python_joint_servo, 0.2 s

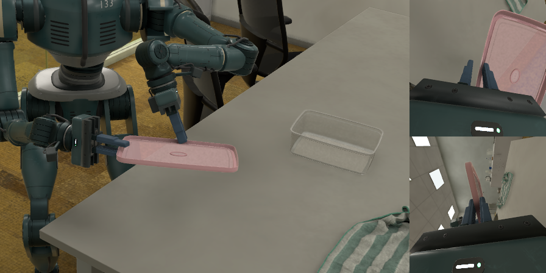R joints 25 -3 -17 93 -113 39 26, 585 44 231, 60 79 10, 23 -5 -97, 11. L joints 82 35 -73 103 -123 110 137, 521 195 216, 37 32 -87, 92 -25 30, 22. Torso joints 338. Camera 1788 -145 959, -83 26 -49, 25 96 9
right.servo_j([0.438, -0.049, -0.293, 1.617, -1.964, 0.681, 0.447])
right.gripper.move(0.011)
left.servo_j([1.429, 0.607, -1.280, 1.806, -2.152, 1.928, 2.396])
left.gripper.move(0.022)
torso.move(0.338)

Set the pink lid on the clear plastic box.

right.servo_j([0.440, -0.047, -0.294, 1.612, -1.938, 0.690, 0.438])
right.gripper.move(0.008)
left.servo_j([1.432, 0.607, -1.279, 1.807, -2.153, 1.927, 2.396])
